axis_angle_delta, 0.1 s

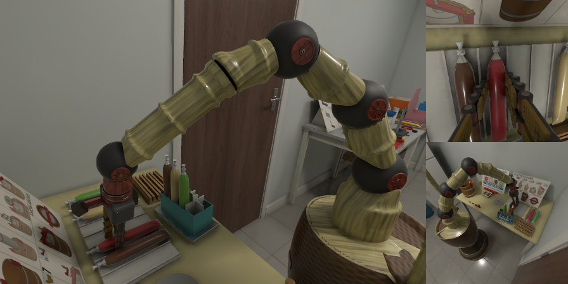R 714 208 42, 22 -19 -96, 74 -60 29, 29. Base. Camera 392 662 540, 15 -92 -37, -98 -19 7

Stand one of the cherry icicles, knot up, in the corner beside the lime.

position: -0.1 0.0 2.8; rotation: 0.36 -0.67 0.65 0.8; gripper: 0.0
base: 0.0 0.0 0.0
